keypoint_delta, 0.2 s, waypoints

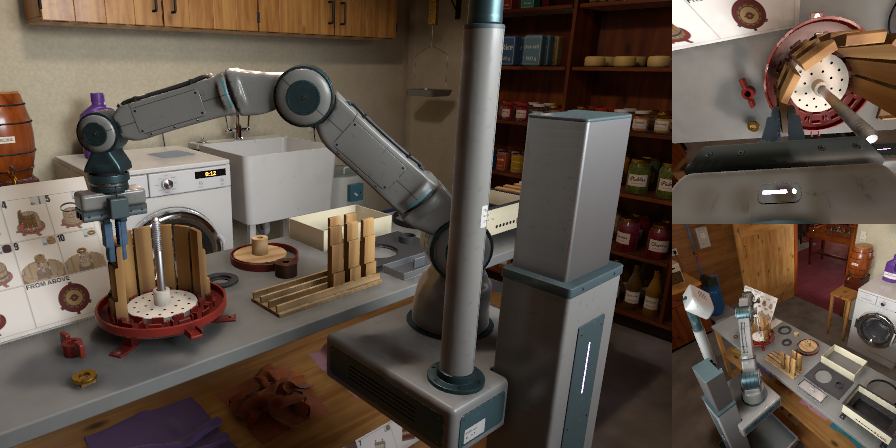R -401 338 941, -1 100 0, 77 1 64, 9. Base. Camera 1265, 0 28 96, 100 -1 0

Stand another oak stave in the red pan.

R499502500496499495506499503
